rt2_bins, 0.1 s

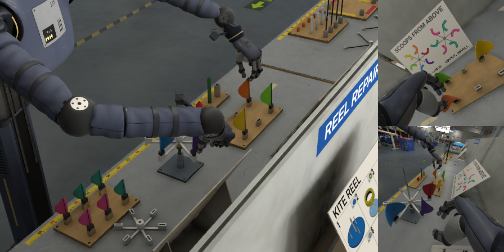R 574 -45 209, -40 15 -90, 34 94 0, 33, tips 15 23 124, 24 70 125, 6 70 125, -10 40 66, -21 39 59. L 564 498 139, 0 -1 -100, -96 27 0, 16, tips 15 -31 124, 24 -63 125, 7 -62 125, -10 -40 66, -21 -39 60. Base. Camera 983 -1290 1139, -29 78 -55, 95 31 -5

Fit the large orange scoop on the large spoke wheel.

0 128 128 128 128 128 128 167 128 128 128 128 128 128 128 128 128 128 128 128 128 128 128 128 128 128 128 128 128 211 128 128 128 128 128 128 128 128 128 128 128 128 128 128 128 128 128 128
